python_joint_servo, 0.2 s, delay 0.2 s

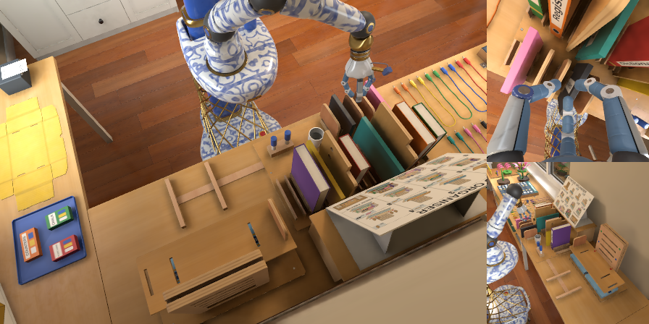R joints -13 41 52 107 116 -54 8, 418 350 170, 33 0 -94, 2 -100 1, 26, tips 0 -21 147, 18 11 146, -18 11 147. Torso joints 520. Base. Camera 929 -209 1129, -42 9 -90, 39 92 -9
arm.servo_j([-0.220, 0.707, 0.915, 1.869, 2.021, -0.937, 0.132])
arm.gripper.move(0.026)
arm.move_thumb(0.000, -0.021, 0.147)
arm.move_index(0.018, 0.011, 0.146)
arm.move_middle(-0.018, 0.011, 0.147)
torso.move(0.520)
base.move(0.000, 0.000, 0.000)

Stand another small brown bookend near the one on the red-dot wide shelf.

arm.servo_j([-0.382, 0.808, 0.865, 1.794, 1.969, -0.957, 0.248])
arm.move_index(0.018, 0.010, 0.146)
